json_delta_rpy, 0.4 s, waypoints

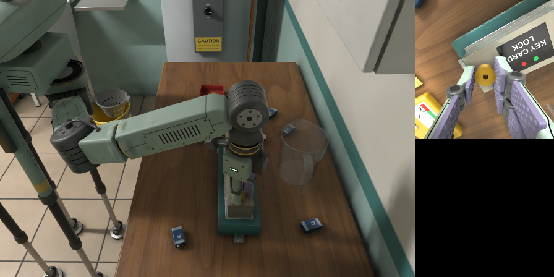R 749 -294 120, 0 0 -100, 40 92 0, 23. Base. Camera 730 -742 702, -9 73 -68, 99 10 -2

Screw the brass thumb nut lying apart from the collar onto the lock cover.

{"arm": {"position": {"x": 0.2, "y": -1.4, "z": -4.0}, "rotation": {"roll": 0.1, "pitch": -0.1, "yaw": 0.1}, "grip": 0.11}, "base": {"forward": 0.1, "left": 0.0, "turn_left": 0.0}}
